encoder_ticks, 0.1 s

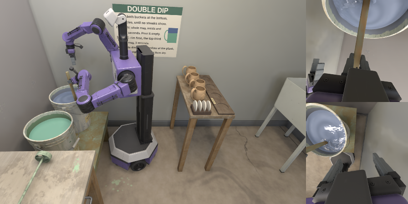R joints 158 -14 -35 108 47 -74 -22, 437 -391 972, 0 0 -100, 0 -100 0, 94. L joints 77 19 92 115 8 67 47, 470 -155 904, 60 -64 -48, 72 69 -2, 21. Torso joints 637. Base. Camera 255 1198 1629, -29 -75 -60, -95 32 5
3847,1888,1653,3280,2586,1201,1803,94,2926,2265,3100,3355,2141,2806,2579,21,637,0,0,2048

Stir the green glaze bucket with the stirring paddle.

3846,1889,1652,3279,2586,1201,1802,94,2930,2307,3109,3289,2205,2703,2527,0,637,0,0,2048
